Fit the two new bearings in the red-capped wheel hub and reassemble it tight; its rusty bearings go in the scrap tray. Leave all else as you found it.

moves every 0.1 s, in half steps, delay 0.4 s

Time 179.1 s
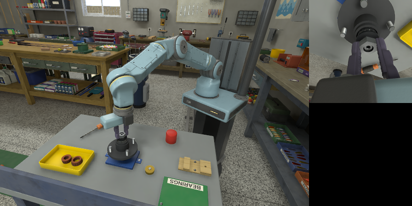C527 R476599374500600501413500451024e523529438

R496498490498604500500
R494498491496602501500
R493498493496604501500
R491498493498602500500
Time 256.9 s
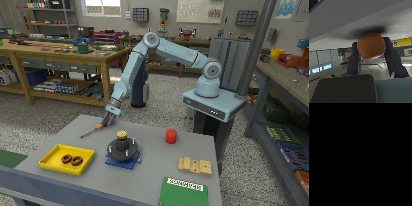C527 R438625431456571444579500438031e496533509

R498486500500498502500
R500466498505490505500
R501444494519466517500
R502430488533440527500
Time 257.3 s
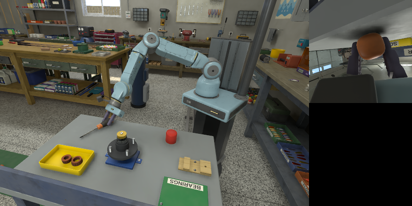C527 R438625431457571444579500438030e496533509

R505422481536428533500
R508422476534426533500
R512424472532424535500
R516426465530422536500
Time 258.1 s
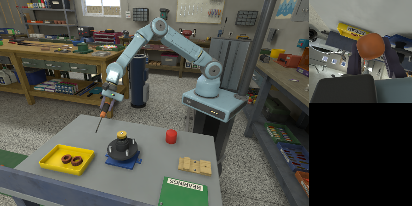C527 R440599425474578443589542516030e505513498

R533442454510418535500
R535444454508418535500
R539450451504418536500
R540452451502416534500
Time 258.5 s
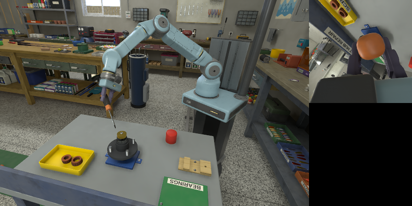C527 R446585415488582444549554568030e507510497

R539456453498416535500
R539456451493416534500
R539460453491418534500e490524475
R540464451487418535500
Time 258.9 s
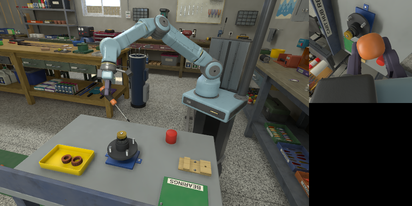C527 R454573405501583444483555582030e507511494

R539466453483418533500
R539468451481416534500
R535474452477418534500
R534478450475420533500
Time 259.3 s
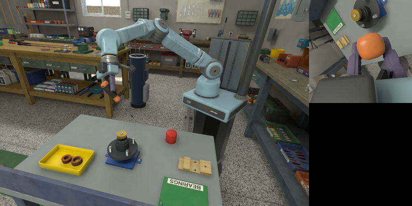C527 R463563395515582445426546549030e506515488

R532486450473424531500
R529492453472430529500
R519502466477446522500
R511510480484466513500
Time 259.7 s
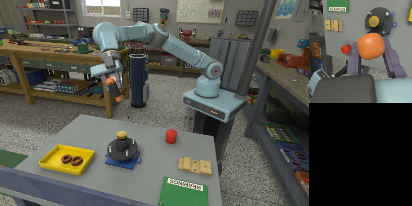C527 R471557384529579446404526487030e505520479

R505508491491484506500
hold
hold
hold
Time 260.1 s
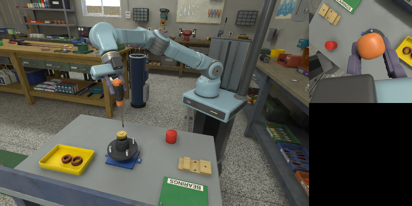C527 R477556375539576448418503442030e505526467

hold
R500504498
R499506494
R497508492
R497506494
R498506500
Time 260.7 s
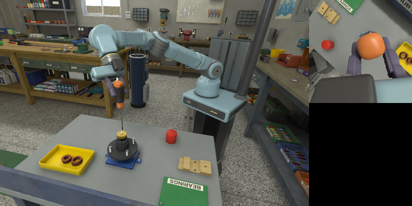C527 R477557374540575447421500439030e505528466

R497504505
R497502505
R498504502
R498504502
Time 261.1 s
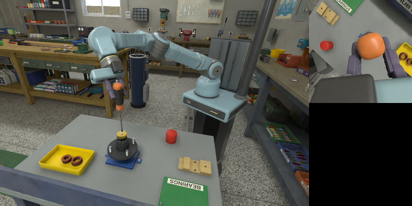C527 R476559373540575448421500439030e505529464

R497504505
hold
R499504504500500502500
R497506505
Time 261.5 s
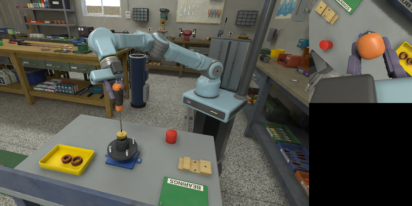C527 R476560374540575448421500439030e505530465

R500500500500500500500
R500500498502500500500
hold
hold
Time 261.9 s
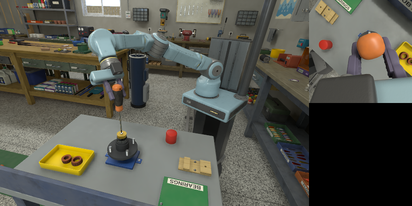C527 R476560374540575447421500439030e504530466

hold
hold
R500500500502504502500
R500504498502516502500
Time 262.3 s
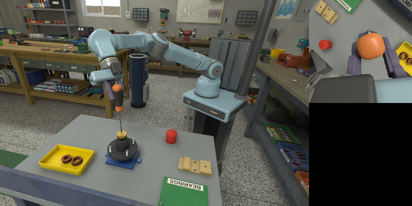C527 R476560374541575447421500439030e505530466

R499508496502530502500
R499510496502536502500
R499510496502538502500
R499512496502538502500
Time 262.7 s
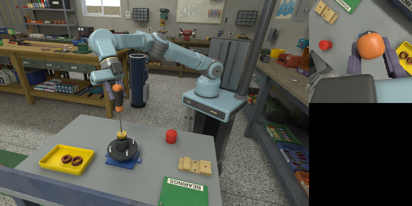C527 R476560374539575447419500441030e505530466

R497514496504538499500
R497514496504538499500
R497514496504538499500
R497514496504538499500
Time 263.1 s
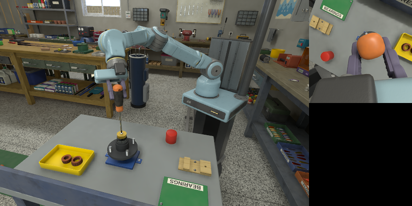C527 R476560373523575438407499464030e504524476

R497514496504538499500
R497514496504538499500
R497512496504538497500
R495512497504538497500
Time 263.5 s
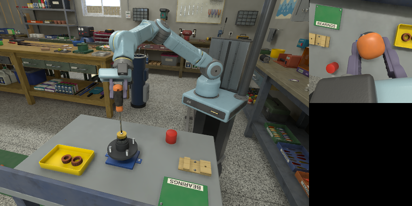C527 R476560372505574433400499492030e507515480

R497514496504538497500
R498514498504538497500
R496514499504540497500
R496514499503540495500
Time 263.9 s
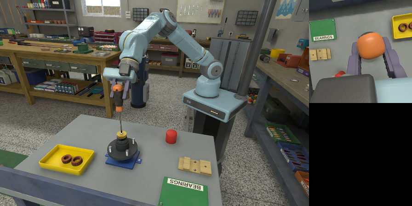C527 R476560371486574435402499520030e514506479

R496514499503540495500
R496514499503540495500
R496514499502540498500
R496514499502532498500
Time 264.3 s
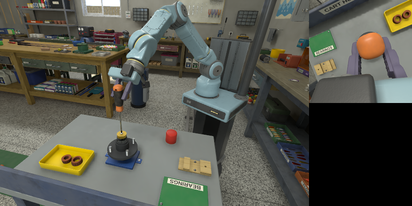C527 R475560371469574441411499546030e525497471

R496514499501522496500
R496514501501518496500
R496514501501516496500
R496514501501516496500
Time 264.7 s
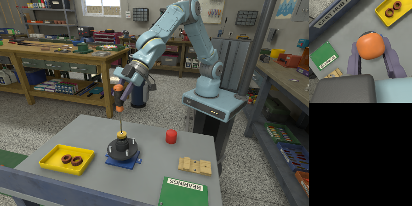C527 R475561370455574451426499567030e537492461

R496514501501518496500
R498514500502518498500
R498514500502516498500
R496514501501516496500
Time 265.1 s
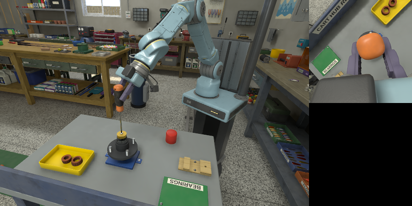C527 R474561370450575456433499574030e541491457

R496514501501518496500
R496516501502518498500
R498514500502518498500
R496514501501518496500
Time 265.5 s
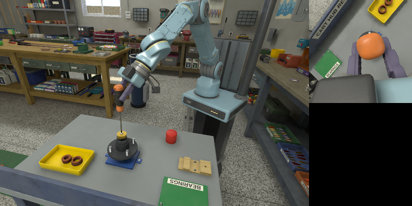C527 R474561370446575461440499580030e544492454

R496514501501518496500
R496514501500518498500
R496514501500518498500
R496514501502518498500
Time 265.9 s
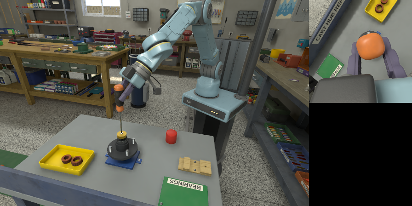C527 R474561370443575466448499586030e547492451

R496514501502518498500
R496516501500518498500
R496514501500518498500
R496514501502518498500
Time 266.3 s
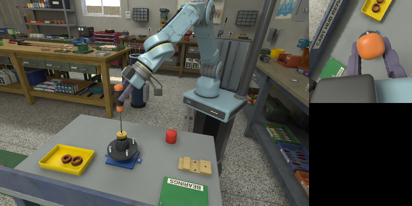C527 R474561370440575471456500590030e548493448

R496514501502520498500
R500500500500500500500
hold
hold
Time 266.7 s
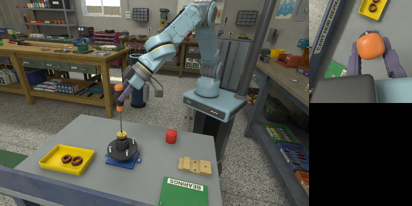C527 R473561370438575477465499593030e550494445

R500500498
hold
hold
hold
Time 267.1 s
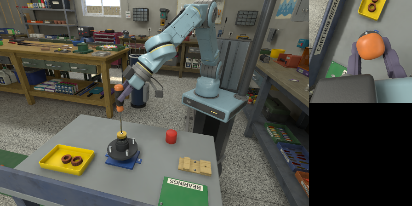C527 R473561370438575477466500594030e551495444

R500496500
R500492500
R500490500
R500486500
R500480500
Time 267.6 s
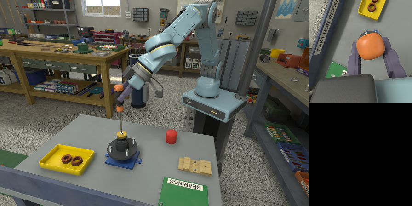C527 R473561370438575478466499594030e550495444

R494478511491506497500
R482482527481518493500
R468494550467532485500
R457508570454544479500
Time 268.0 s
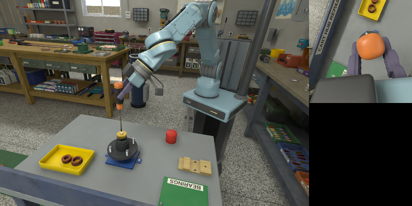C527 R473558370438575478466499594030e551494445

R449522582447548476500
R447532584447550474500
R451540581449550472500
R452544579449550472500
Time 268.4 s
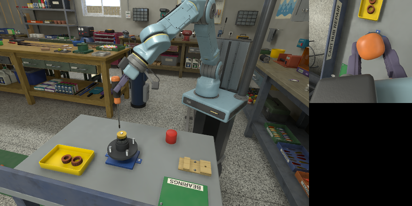C527 R468555377439575474484520597030e550491449

R454550577448550470500
R456556574450550468500
R457562572452550467500
R462566567454548467500
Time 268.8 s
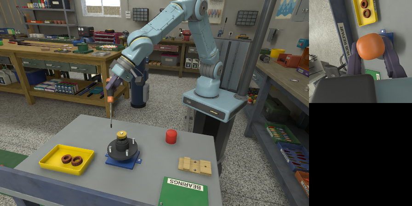C527 R457563395443575467527555579030e543488460

R466572562454546467500
R467578560454548465500
R472584553456546465500
R475588547455546463500
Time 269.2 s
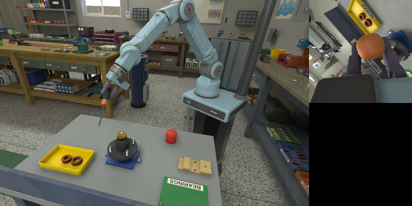C527 R447576411447575460566566536030e532491471

R480594540455548461500
R485596533457546461500
R492596524459544462500
R495592517462540464500
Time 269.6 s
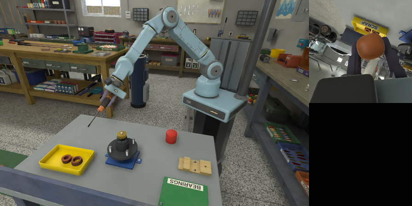C527 R441593424451574453586549487030e516500486

R499572508473528474500
R501548504488512490500
R502526500498502498500
R500516500
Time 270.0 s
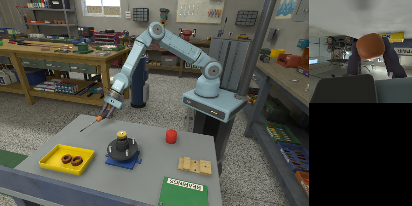C527 R438614430455572447583512446030e502518501

R500508500
R502506500500500500520
R500504500
hold
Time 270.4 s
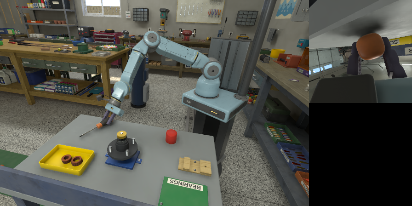C527 R438624431456571445578500438030e496531508

hold
hold
hold
R493494505
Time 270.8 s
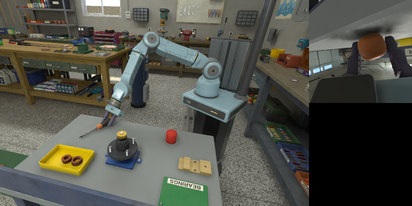C527 R438625431456571445578500438043e496532508

R487486510
R489464510
R500444502504496501500
R520432487518480509500
R542432475535462516500
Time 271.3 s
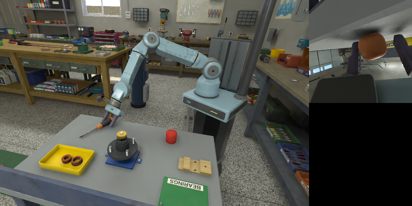C527 R437625432456571445578500438050e496532508

R563442463544450521500
R580456456546444521514
R589470453546440519500e566432412
R593476450545438517500e567444416
